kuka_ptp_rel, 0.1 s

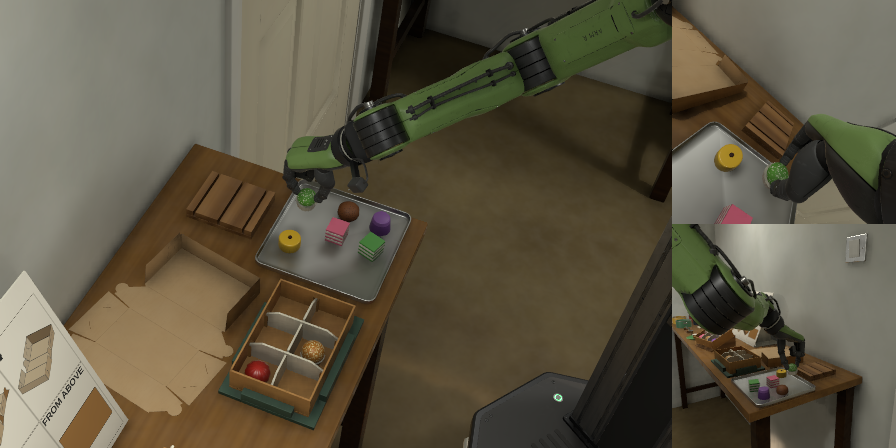R joints -3 37 90 -71 59, 423 -489 870, -9 -10 -99, 58 -81 3, 13, tips 15 26 125, 15 65 126, 6 44 68, -10 41 60. Torso joints 832. Base. Camera 1089 436 2074, -42 -52 -75, -83 54 8

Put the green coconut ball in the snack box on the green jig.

PTP_REL {A1 2.02, A2 -1.57, A3 0.13, A4 0.40, A5 -4.71}
GRIP(0.0)
